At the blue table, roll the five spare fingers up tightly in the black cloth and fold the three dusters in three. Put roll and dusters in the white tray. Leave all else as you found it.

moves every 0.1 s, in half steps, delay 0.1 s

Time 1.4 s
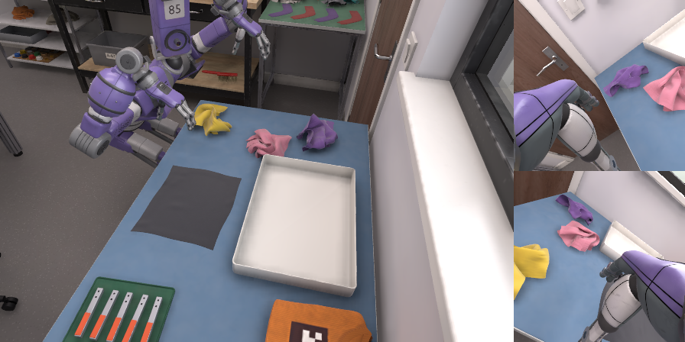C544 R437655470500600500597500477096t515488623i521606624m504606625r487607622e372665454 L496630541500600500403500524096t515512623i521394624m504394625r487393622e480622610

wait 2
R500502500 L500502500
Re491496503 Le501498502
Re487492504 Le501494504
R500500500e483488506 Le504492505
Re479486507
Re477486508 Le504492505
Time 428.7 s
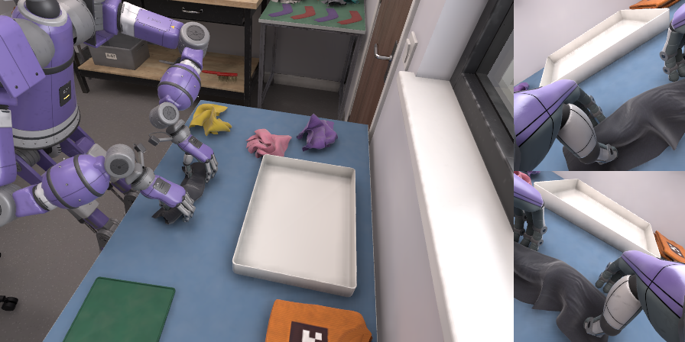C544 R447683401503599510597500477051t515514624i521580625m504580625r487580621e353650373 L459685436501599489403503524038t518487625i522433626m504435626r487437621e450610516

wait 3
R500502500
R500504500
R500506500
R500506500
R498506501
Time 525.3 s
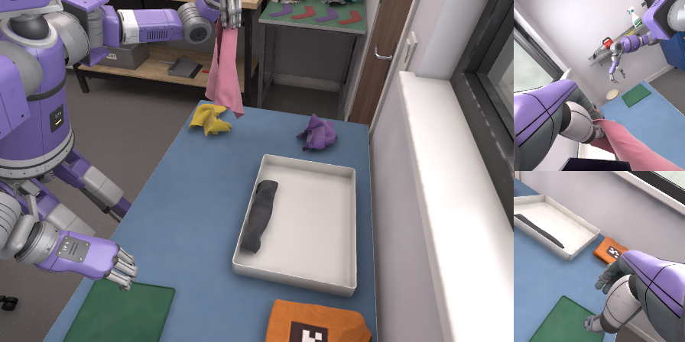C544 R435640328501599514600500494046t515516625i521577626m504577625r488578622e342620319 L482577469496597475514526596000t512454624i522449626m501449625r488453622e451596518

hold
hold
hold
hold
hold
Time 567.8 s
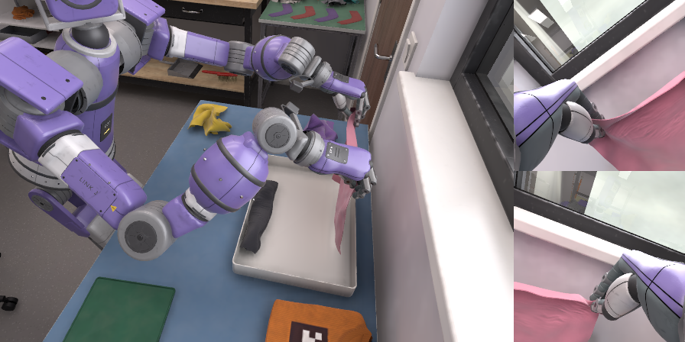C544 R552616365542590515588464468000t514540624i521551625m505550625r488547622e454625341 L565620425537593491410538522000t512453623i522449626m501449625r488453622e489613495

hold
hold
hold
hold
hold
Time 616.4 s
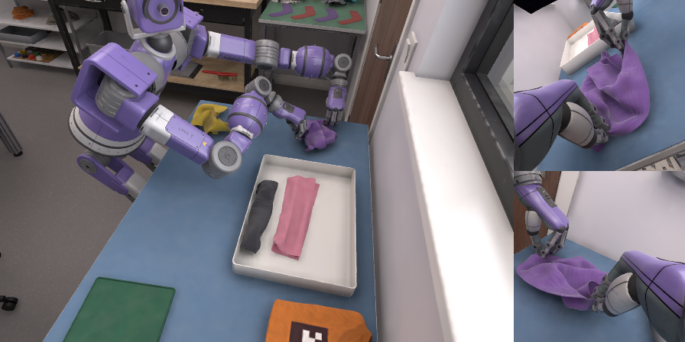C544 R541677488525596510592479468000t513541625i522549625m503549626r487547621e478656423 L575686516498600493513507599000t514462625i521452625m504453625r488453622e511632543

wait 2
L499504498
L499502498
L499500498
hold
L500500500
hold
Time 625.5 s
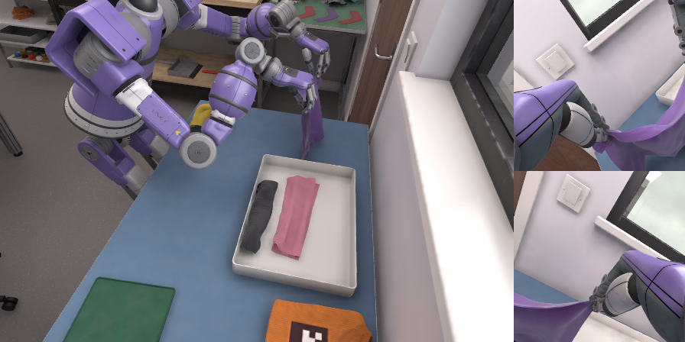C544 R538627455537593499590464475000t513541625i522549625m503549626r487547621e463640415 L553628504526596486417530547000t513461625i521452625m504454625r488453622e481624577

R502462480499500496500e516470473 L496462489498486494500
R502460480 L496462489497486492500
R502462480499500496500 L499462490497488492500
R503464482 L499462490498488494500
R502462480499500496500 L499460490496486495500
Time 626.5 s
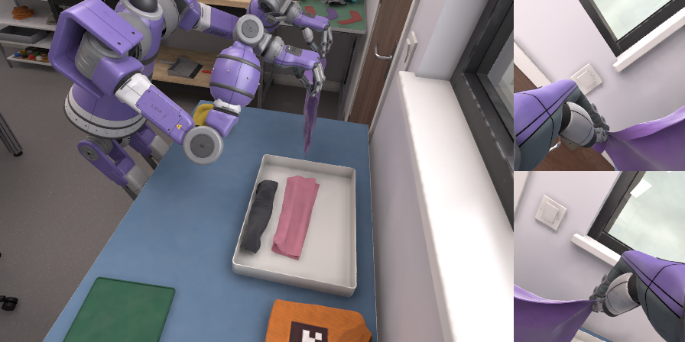C544 R539608445542591498588459476000t513541625i522549625m503549626r487547621e470629407 L553608499539591489412541524000t514461625i521452625m504454624r488453622e492621567

R500488494 L499488496
L501494497500498500500
hold
hold
hold
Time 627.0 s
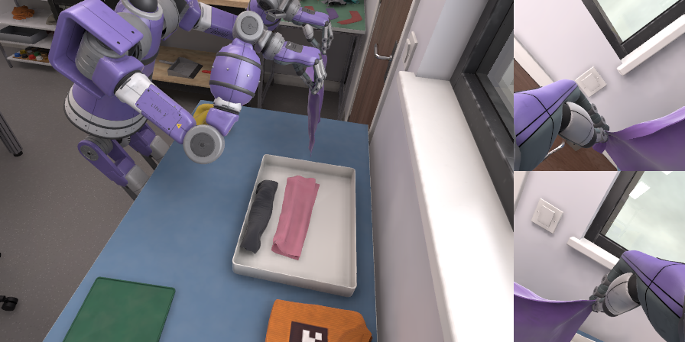C544 R539606443543590497587458476000t513541625i522549625m503549626r487547621e470627406 L553606498541591490412542521000t514461625i521452625m504455624r488453622e494620564

hold
hold
hold
R500498500
hold
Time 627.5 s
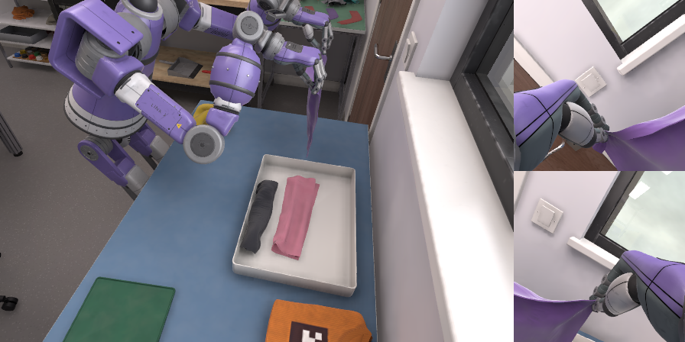C544 R539606443543590497587458476000t513541625i522549625m503549626r487547621e470627406 L553606498541591490412542521000t514461625i521452625m504455624r488453622e494620564

hold
hold
hold
hold
hold
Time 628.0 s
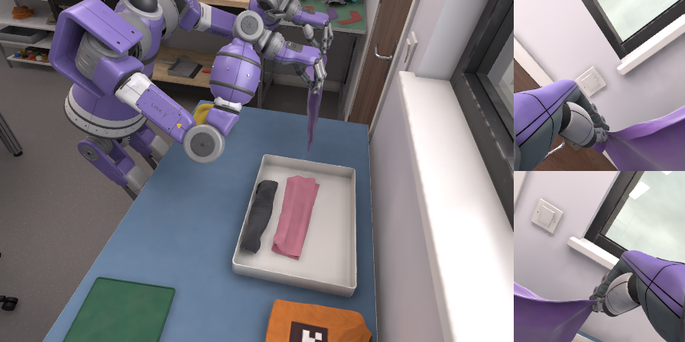C544 R539606443543590497587458476000t513541625i522549625m503549626r487547621e470627406 L553606498541591490412542521000t514461625i521452625m504455624r488453622e494620564

hold
hold
hold
hold
hold
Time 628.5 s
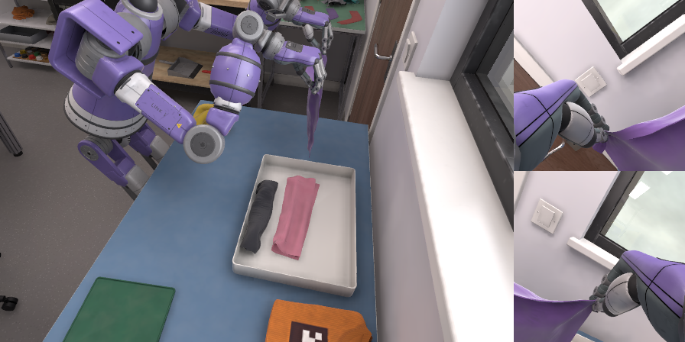C544 R539606443543590497587458476000t513541625i522549625m503549626r487547621e470627406 L553606498541591490412542521000t514461625i521452625m504455624r488453622e494620564

hold
hold
B500499500
B500496500
B500492500
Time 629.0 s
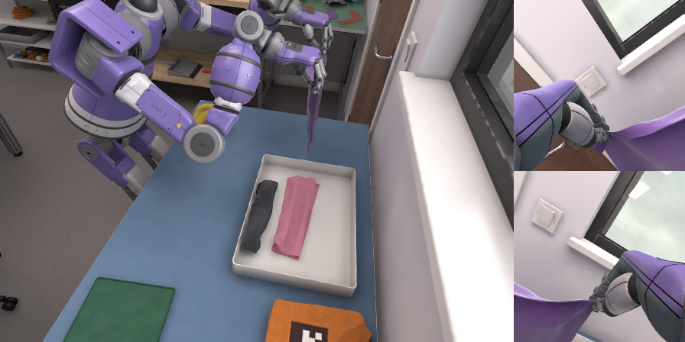C544 R539606443543590497587458476000t513541625i522549625m503549626r487547621e470627406 L553606498541591490412542521000t514461625i521452625m504455624r488453622e494620564

B500487500
B500482500
B500478500
B501474500
B501470501
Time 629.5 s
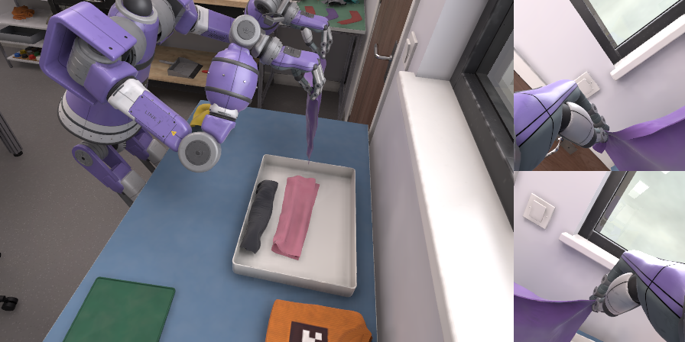C544 R537606435543590497587458476000t513541625i522549625m503549626r487547621e469627399 L551606489541591490412542521000t514461625i521452625m504455624r488453622e492620557

B501467501
B500466500
L498500501 B500464500
B500462501
B501462501
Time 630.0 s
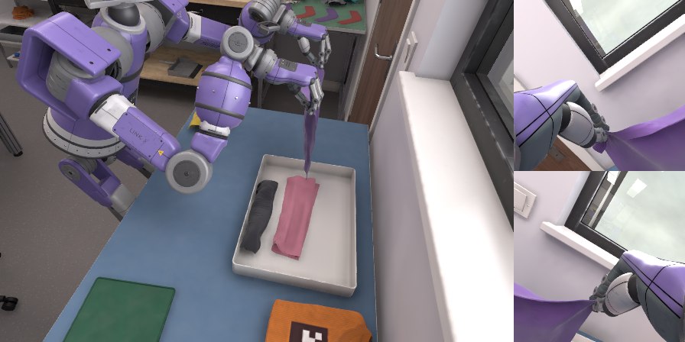C544 R533606417543590497587458476000t513541625i522549625m503549626r487547621e465627382 L547606472541591490412542521000t514461625i521452625m504455624r488453622e488620540

B501463500
B500464500
B500466500
B500468501
B501472500
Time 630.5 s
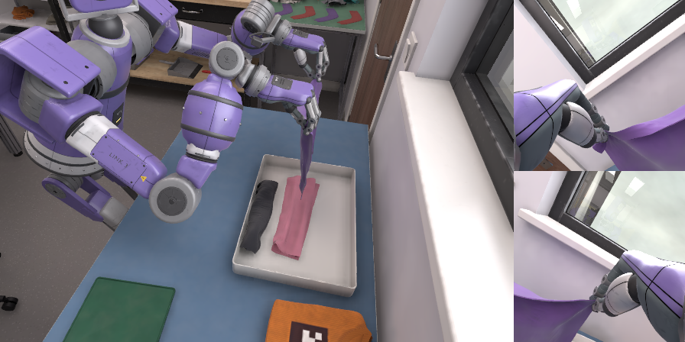C544 R529606398543590497587458476000t513541625i522549625m503549626r487547621e461627363 L542606453541591491412542521000t514461625i521452625m504455624r488453622e484620521

B501476500
B500480500
B500484501
B500489500
B500493500
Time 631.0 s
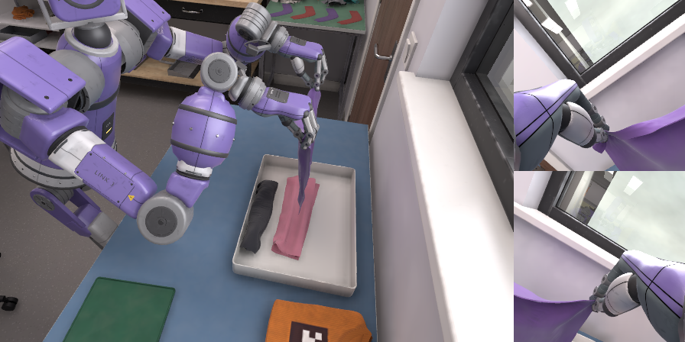C544 R527606387543590498587458476000t513541625i522549625m503549626r487547621e458627351 L540606442541591491412542521000t514461625i521452625m504455624r488453622e481620509

hold
hold
hold
hold
hold
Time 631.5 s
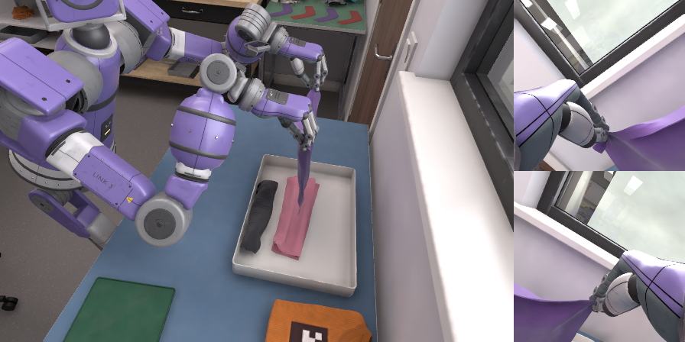C544 R527606387543590497587458476000t513541625i522549625m503549626r487547621e458627349 L540606441541591491412542521000t514461625i521452625m504455624r488453622e481620507

hold
hold
hold
hold
R503500497 L503500497
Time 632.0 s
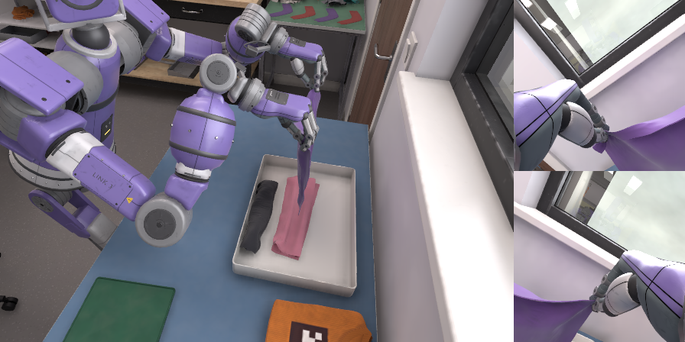C544 R527606386543590498587458476000t513541625i522549625m503549626r487547621e458627349 L540606441541591491412542521000t514461625i521452625m504455624r488453622e481620507

R506500492 L506502494
R513502483 L511504488
R520502477 L515506482
R524502471 L522508476
R526504470502502499500 L525512473
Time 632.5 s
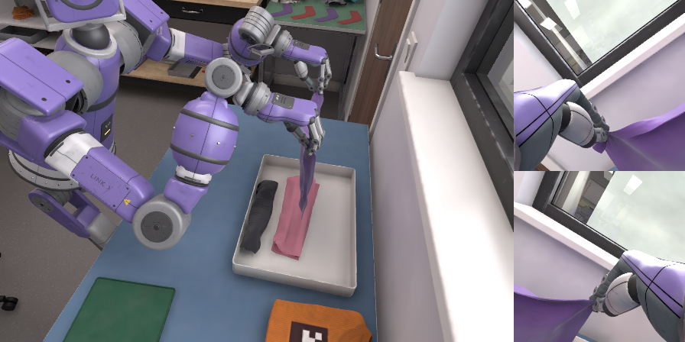C544 R530606383543590497587458476000t513541625i522549625m503549626r487547621e457627347 L543607438541591491412542521000t514461625i521452625m504455624r488453622e482620505

R528506470 L525512475499500498500
R529506472 L526512477
R529508472 L528512478
R529508473 L527512480
R530510475 L527514480
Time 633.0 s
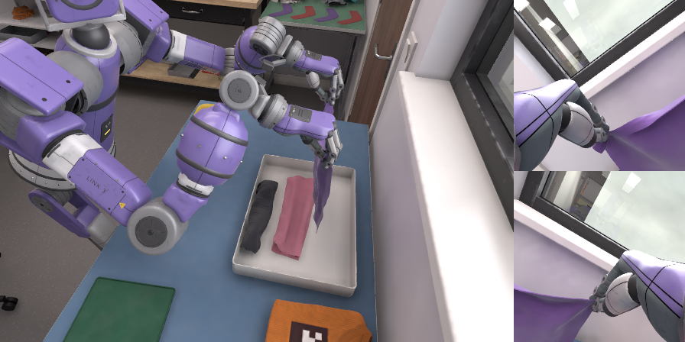C544 R538608375543590498587458475000t513541625i522549625m503549626r487547621e456627345 L550610432541591491412542521000t514461625i521452625m504455624r488453622e484621498

R530508475 L529516480
R530510477 L530514482
R531510479500500500500 L530514484500502500500
R532514481501500502500 L531516485
R532516483501500502500 L533518485501500502500
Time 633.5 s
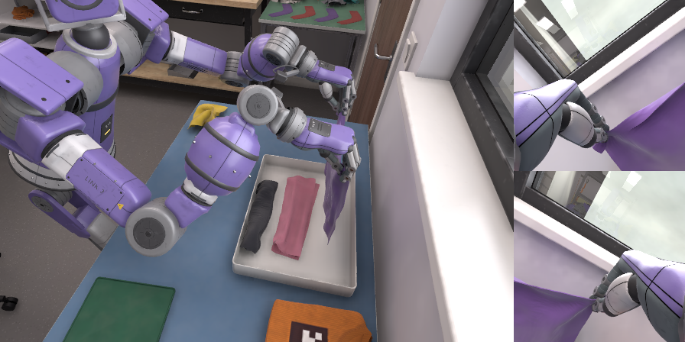C544 R546610369542591498587459475000t513541625i522549625m503549626r487547621e456626344 L558614427541591490412542522000t514461625i521452625m504455624r488453622e486622493

R532518483501500502500 L533520485
R530518484501500504500 L533518485499500504500
R527518487501500504500 L530518488499500504500
R525518487501500504500 L527516491501500504500
R518514492 L519512494
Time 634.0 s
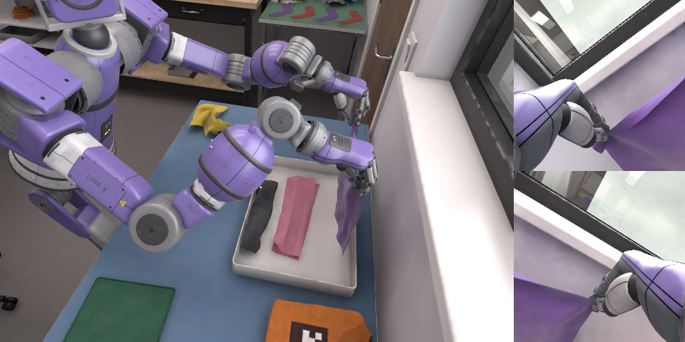C544 R554615364539592499589462475000t513541625i522549625m503549626r487547621e458624344 L566619423537592491410539522000t514461625i521452625m504454624r488453622e488621487

R511508496 L511506496501500502500
hold
hold
L500500500
hold
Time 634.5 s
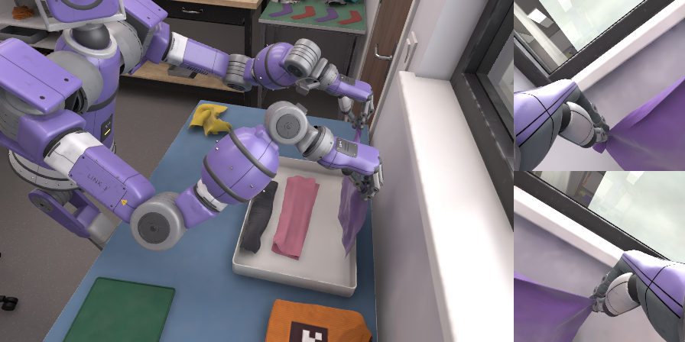C544 R556617364539592499589462475000t513541625i522549625m503549626r487547621e458624345 L568620422536593491410537522000t514461625i521452625m504454624r488453622e488621485

hold
hold
hold
hold
hold
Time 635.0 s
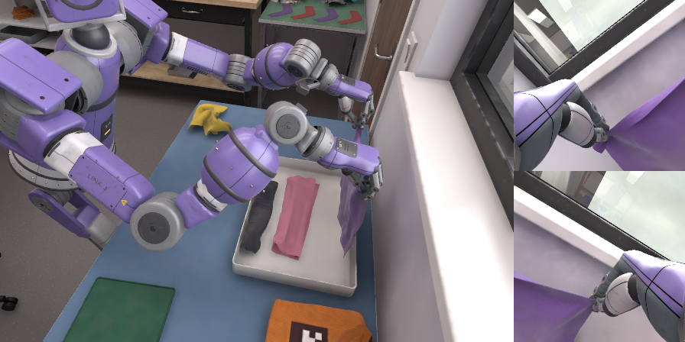C544 R556617364539592499589462475000t513541625i522549625m503549626r487547621e458624345 L568620422536593491410537522000t514461625i521452625m504454624r488453622e488621485

hold
hold
hold
hold
hold
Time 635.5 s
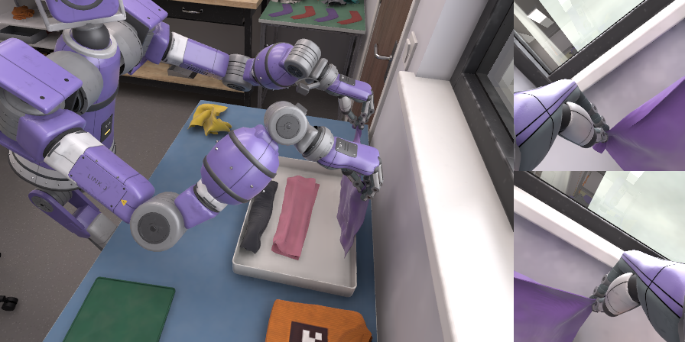C544 R556617364539592499589462475000t513541625i522549625m503549626r487547621e458624345 L568620422536593491410537522000t514461625i521452625m504454624r488453622e488621485

hold
hold
R504502499 L502502499
R506506498 L504506499
R508510497 L508510499
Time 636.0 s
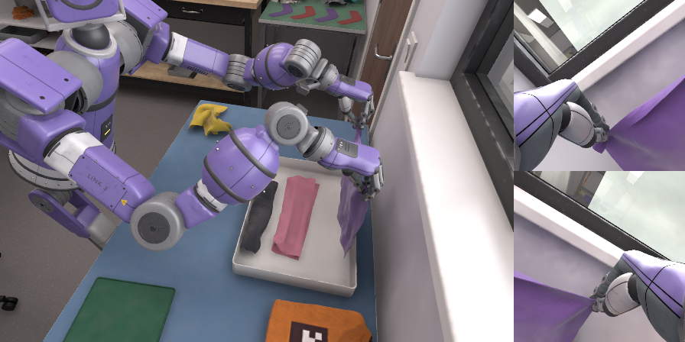C544 R556617363539592499589462475000t513541625i522549625m503549626r487547621e458624345 L568621422536593491410537522000t514461625i521452625m504454624r488453622e488621485

R509516497 L513516500
R511520496499498503500 L513520500
R509522497 L508524499
R506522498500500500500e494504496 L504524501500498500500
R500524500 L502524499
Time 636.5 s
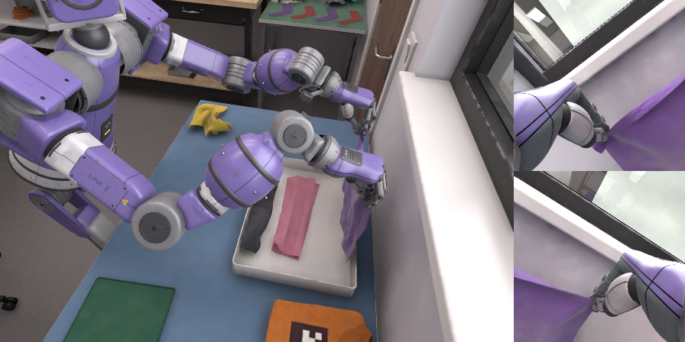C544 R559622363538593499590463476000t513541625i522549625m503549626r487547621e458624346 L571626422536593491410537522000t514461625i521452625m504454624r488453622e488622485

R496526499 L498524501
R492526503 L492526503e492510513
R491522503 L489522504
R486516503501500502500 L487516504
R482512502501500504500 L482512504501500504500
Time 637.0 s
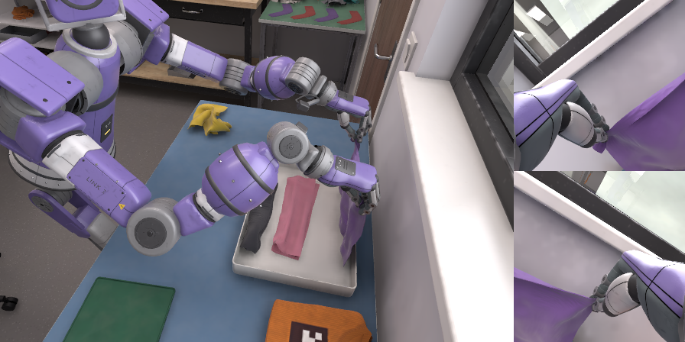C544 R557628363538593499590463475000t513541625i522549625m503549626r487547621e455628345 L569632422536593491410537522000t514461625i521452625m504454624r488453622e486625486

R478512503501500504500 L477510506
R475512506501500504500 L475510506499500504500
R475510506 L475512508499500504500
R477510506501500502500 L477512506
R478512505 L478512505
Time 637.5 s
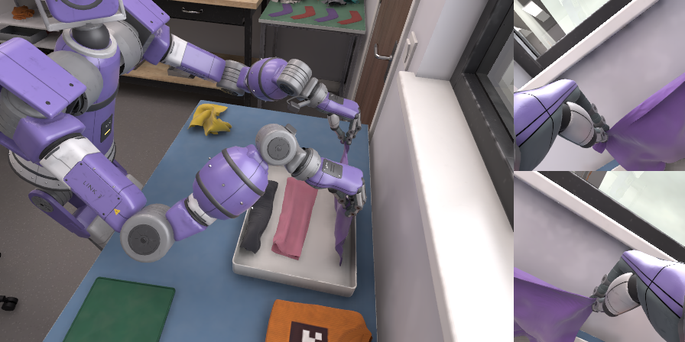C544 R551631365535594500591466475000t513541625i522549625m503549626r487547621e452631344 L563635424533594492409534522000t514461625i521452625m504454624r488453622e484627489

R477512506 L478512505
R477512506 L478510505
R478512505 L477512506
R478514505 L478514505
R480514504 L480514504
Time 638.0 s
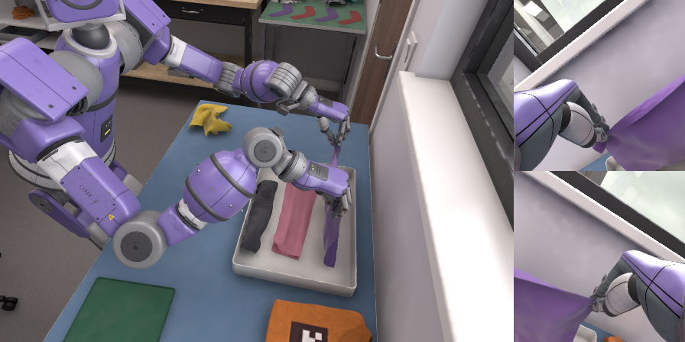C544 R545634366535594500591466475000t513541625i522549625m503549626r487547621e448635343 L557638425533594492409534522000t514461625i521452625m504454624r488453622e481631493

R480514504501500502500 L480516504501500502500
R480516504501498504500 L480516504501500504500
R482516504 L482516504
R484516503499500504500 L484516503501500504500
R486514503 L487514504
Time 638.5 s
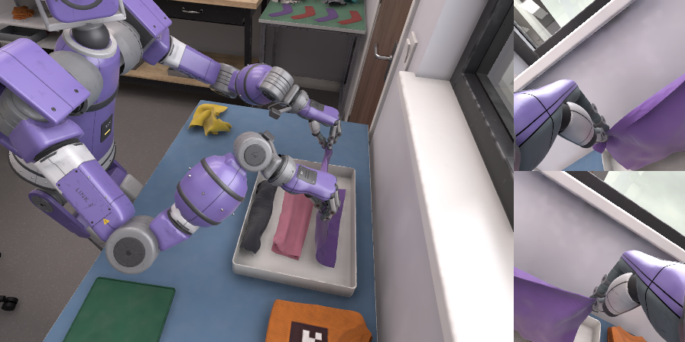C544 R540638367533594501591468475000t513541625i522549625m503549626r487547621e444638342 L552642427532595492408533522000t514461625i521452625m504454625r488453622e478633495

R491510503501500502500 L491510503
R494508502501500502500 L494508502501500502500
hold
hold
hold
hold
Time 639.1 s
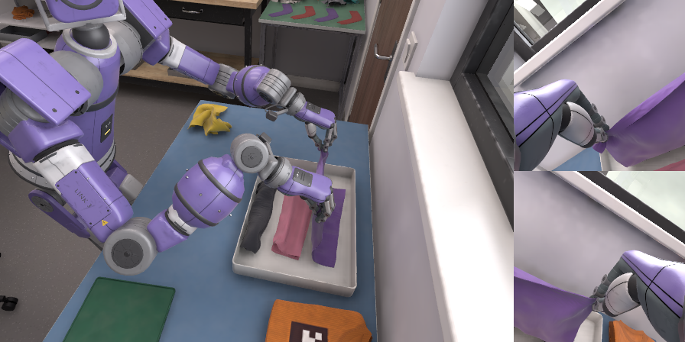C544 R538641368531595500592470475000t513542625i522549625m503549626r487547621e442640342 L550644427530595493408531523000t514461625i521452625m504454625r488453622e476634496

R496500501 L496500501
R492502503 L492502503
R488506502501500502500 L487506504501500502500
R482510504 L483508506
R478514505503500503500 L478514505499500504500
R477520506501500504500e484508490 L477520506500500506500e492504513
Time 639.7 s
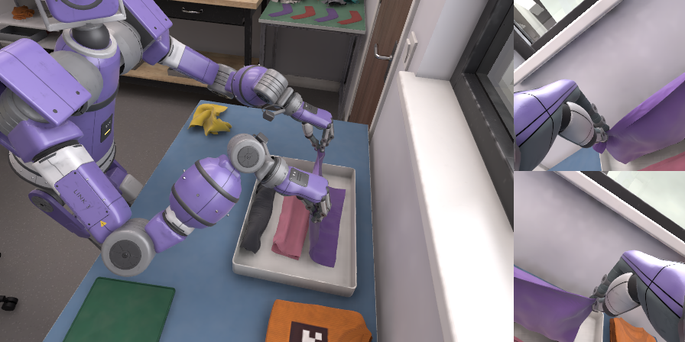C544 R535642368531595501592470475000t513542625i522549625m503549626r487547621e441641341 L548645428529595493407530523000t514461625i521452625m504454625r488453622e475635498

R478522505502500506500 L478524505502500506500e492504513
R482524504 L482526504e490506509
R494518500 L494518502501500502500
R506512498501500502500 L506512500
R520508496 L520508496
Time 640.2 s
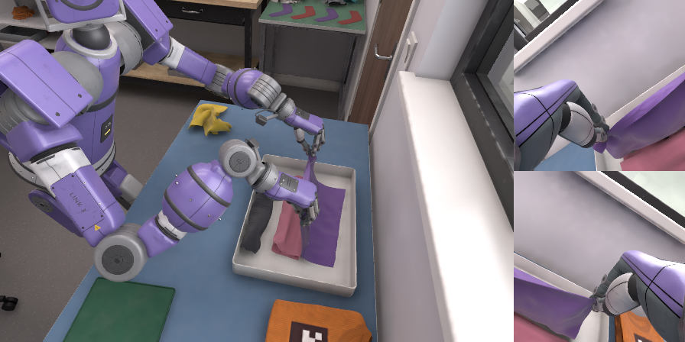C544 R530647370528596502593473475000t512542625i522549625m503549626r487547621e437643340 L543651429526596494406527523000t514461625i521451625m504454625r488453622e473636500

R532506494 L531506492
R535506491 L535506491
R535506491 L534506493
R531510492 L530508494
R527512493 L530512494
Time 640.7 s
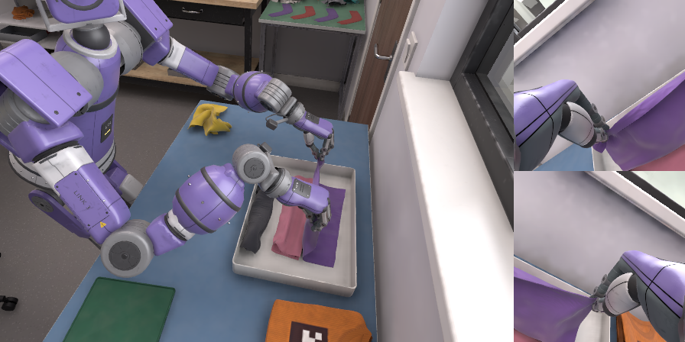C544 R538649368527596503593475475000t512542624i522549625m503549626r487547621e441641342 L550653427525597494406526523000t514461625i521451625m504454625r488453622e475636496

R525514494 L527516493
R525516494 L525516494
R523518494 L523518494
R523520494 L523520494
R523520494 L523520494
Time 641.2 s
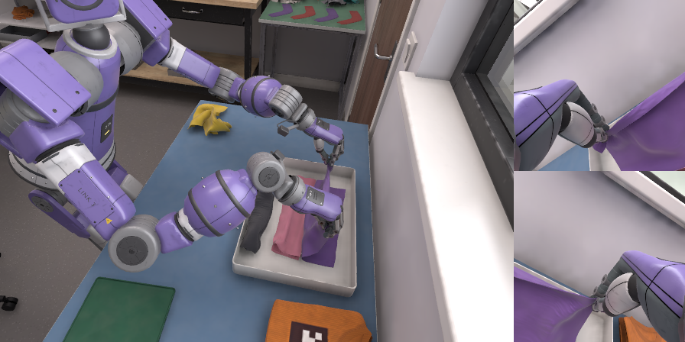C544 R545653366527596503593475475000t512542624i522549625m503549626r487547621e444640344 L557657425525597494406526523000t514461625i521451625m504454625r488453622e477636492

R522520495 L522520495
R522522495 L522522495
R522522495 L520522496
R520522496 L520522496
R518522496 L520522496
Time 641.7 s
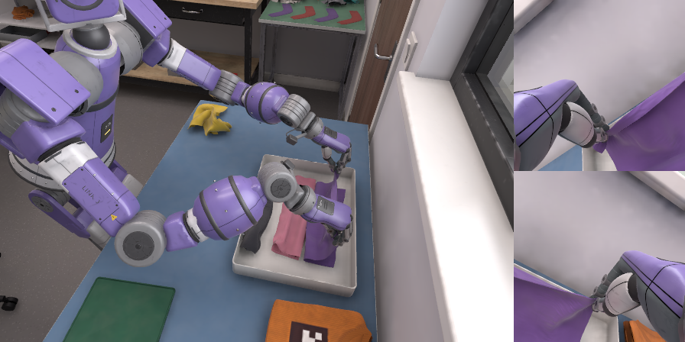C544 R551659365527596503593475475000t512542624i522549625m503549626r487547621e446640346 L563663424525597494406526523000t514461625i521451625m504454625r488453622e478636488

R517522494 L518522496
R513520496 L514520497
R510514499 L510514499
R506508500 L506508500
hold
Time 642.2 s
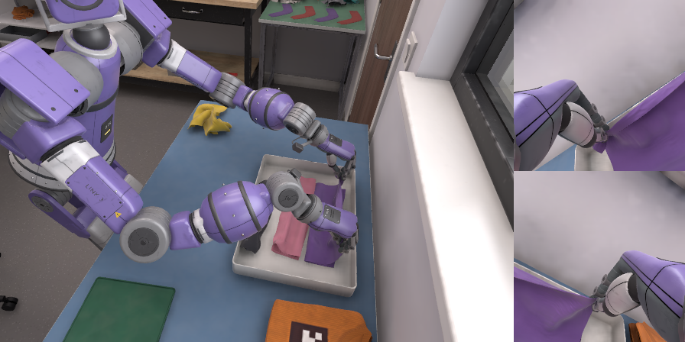C544 R555664364527596503593475475000t512542624i522549625m503549626r487547621e448639348 L567668423525597494406526523000t514461625i521451625m504454625r488453622e479636485

hold
hold
R501502497 L502502499
R506504498 L506504498
R511506496 L509508497
R515510495 L514512497
